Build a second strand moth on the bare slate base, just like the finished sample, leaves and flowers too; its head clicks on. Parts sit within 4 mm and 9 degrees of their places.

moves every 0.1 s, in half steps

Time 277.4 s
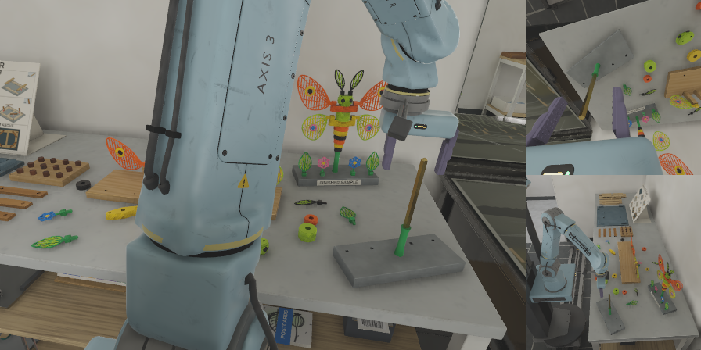C527 R558560380500600500401500516072e506475329

hold
R484490503
R457476511502502500500
R428482517504506499500
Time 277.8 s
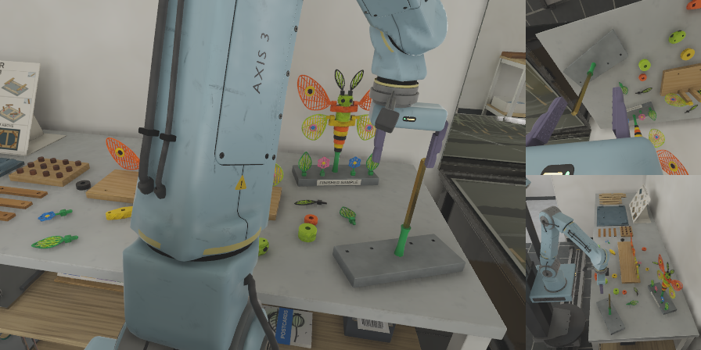C527 R552557381500600502402500518072e504474326

R407504523504510499460
R394522528506514499460
R383530528508518498460
R379532529510518498467
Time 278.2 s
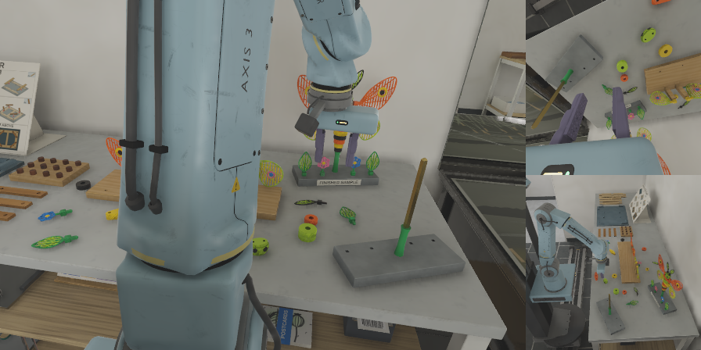C527 R528562387502600506404500529032e498472320

R382534531510520498500
R385532528509520496500
R391530527509520496500
R395530526510520498500
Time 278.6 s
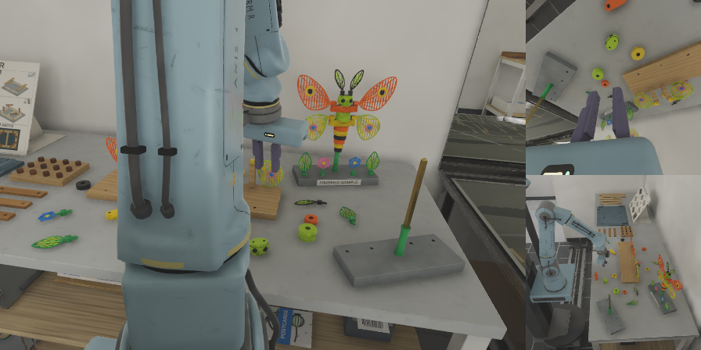C527 R506569392506599512409500541020e493472321

R401530525510520498500
R402528522507522496500
R401528525507522494500
R399528525509522494500
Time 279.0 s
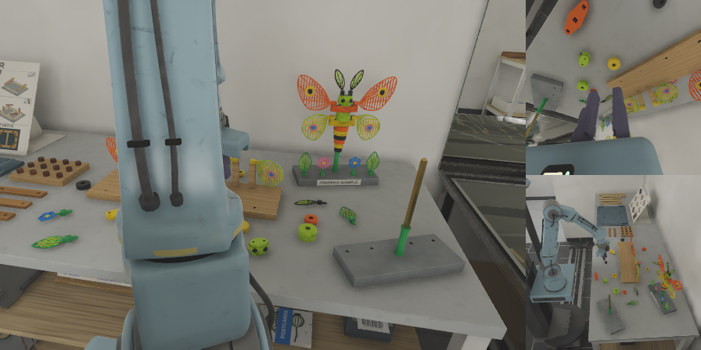C527 R482576399512598517417501556020e486474327

R397530525509522494500
R393530526509524494500
R385534528509524494500
R381534527509524492500
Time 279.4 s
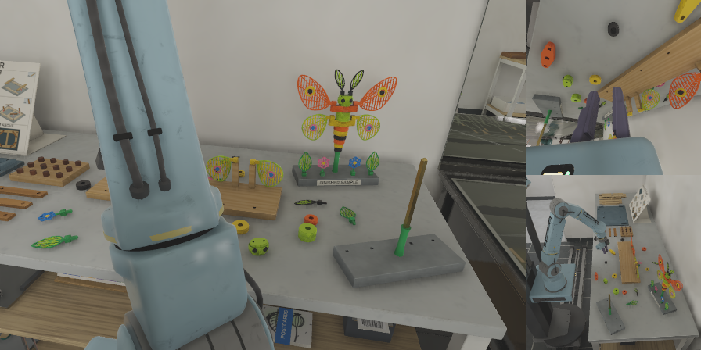C527 R457583404521596521429501570020e470479336

R383534526509526492500
R381534529509526492500
R383534528509524492500
R383536526507522492500
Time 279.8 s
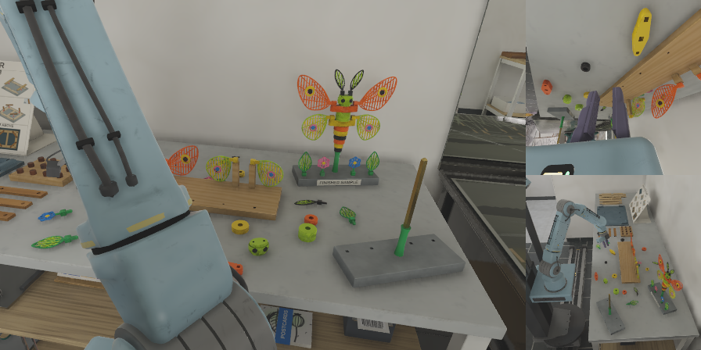C527 R431590411531593521443500582020e449490344

R381536527507520492500
R381536529506520491500
R383534526504520491500
R389534525503516493500
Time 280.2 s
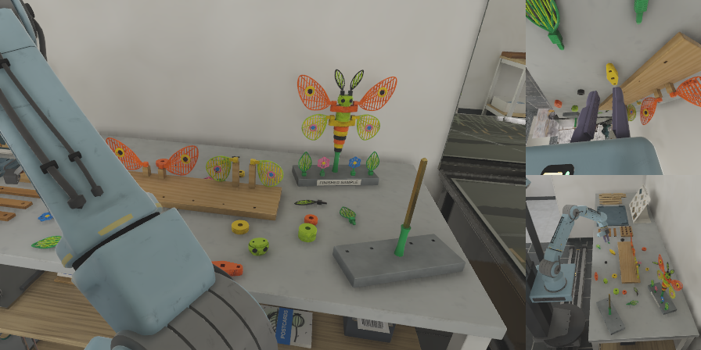C527 R408597416540590519455501589020e429509350

R399534523503514495500
R410538521503512495500
R426546517504508497500
R448544515502504500500
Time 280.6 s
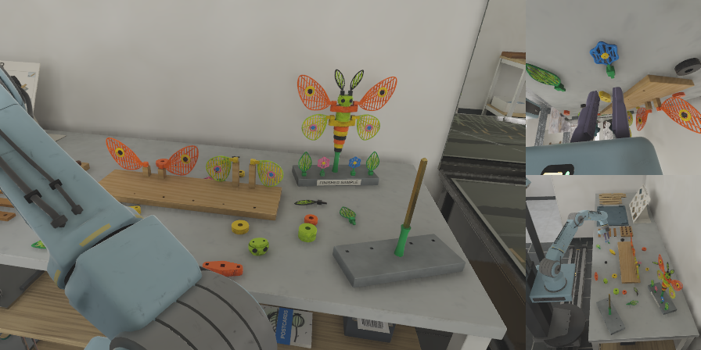C527 R387607420545588517464501593020e416532355

R475524507
hold
R500498502
hold
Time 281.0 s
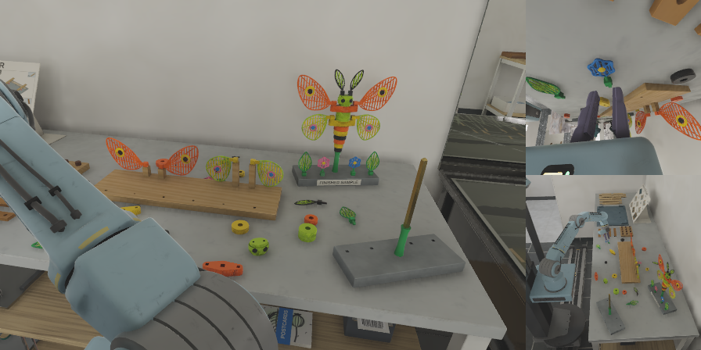C527 R385609421545588517465500593020e414537356

hold
hold
R504502499502500500500
R508508498
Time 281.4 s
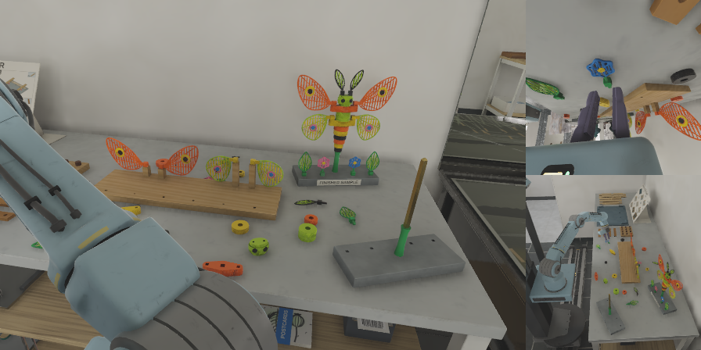C527 R386609421545588517464500593020e414537356

R510514500
R513522503
R515528505
R513528505500500500495
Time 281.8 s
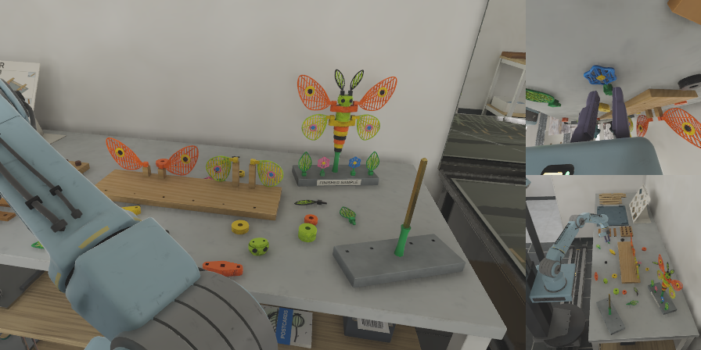C527 R388613421545588517464500593020e415537357

R511516502
R505504497
hold
hold
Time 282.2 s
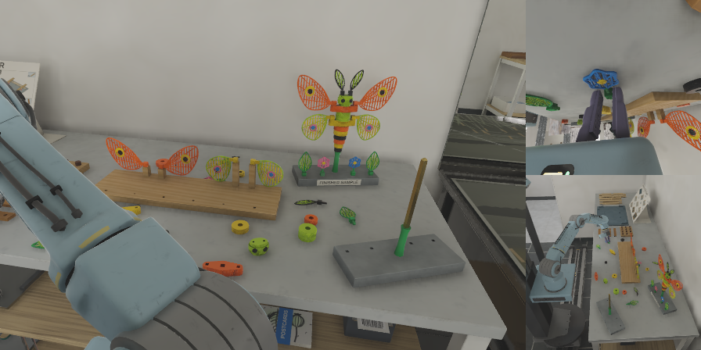C527 R389615421545588517465500594015e415537357

R500500500500500500494
hold
hold
R500494500
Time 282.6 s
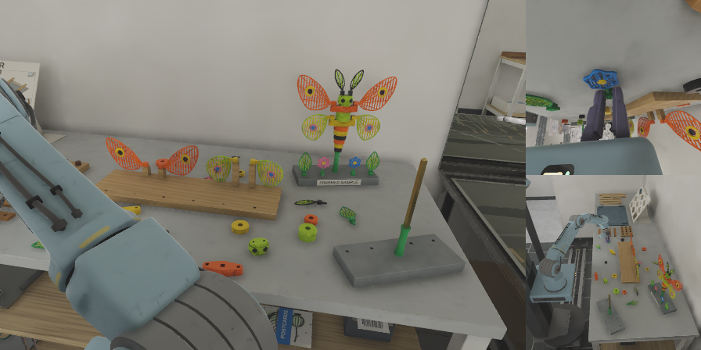C527 R389615421545588517465500594011e415537357

R500486500
R500476500
R500472500
R500480500
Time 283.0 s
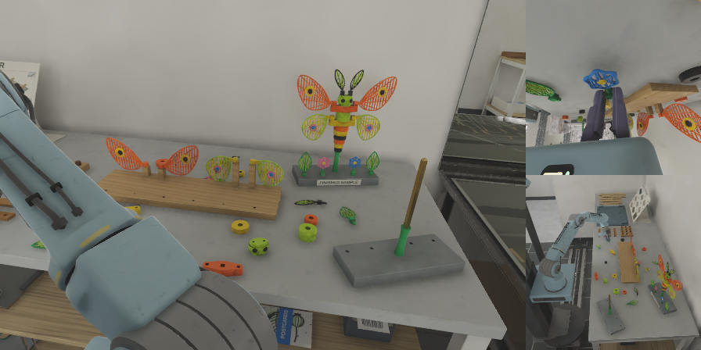C527 R389611421545588517465500593011e415534356

hold
R500500500
hold
R504498499
R523480493493504504500
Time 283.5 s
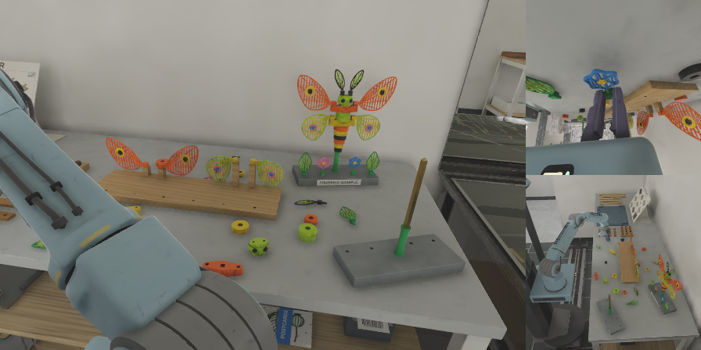C527 R390609421545588517465500594011e416533356

R549462488485512507500
R580466481478520511500
R603482473470524514500
R616492470465530519500
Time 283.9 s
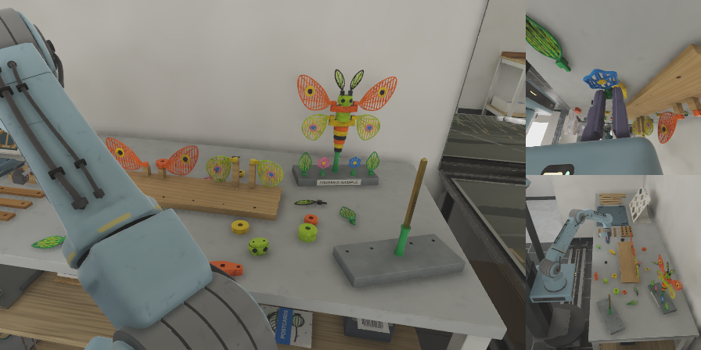C527 R409603416537593494479515597011e427520359

R622494467464536524500
R620496467464540526500
R618496467465546530500
R621498471468550535500
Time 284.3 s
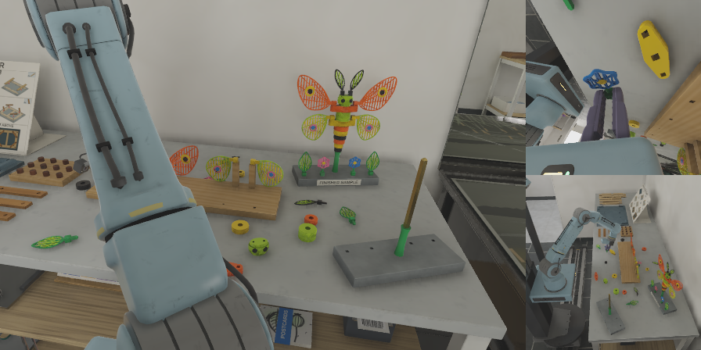C527 R435603409509592462504538593011e449507367

R617496474473552536500
R617494474479558537500
R617494476487560537500
R620494479498562537500
